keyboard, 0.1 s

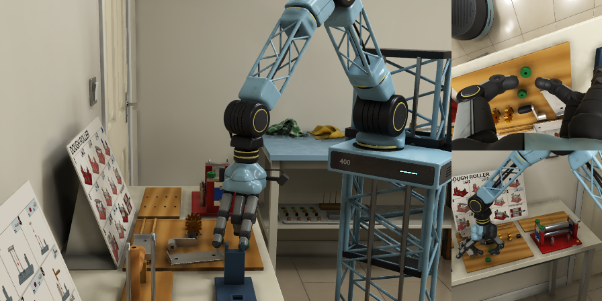R 55 486 1324, 1 100 1, -30 1 -95, 29, tips 0 -27 158, 30 124 157, 0 25 160, -30 125 157. Base. Camera 1404, 0 21 98, 100 -2 0

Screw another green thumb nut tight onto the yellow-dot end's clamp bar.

> a1 f2
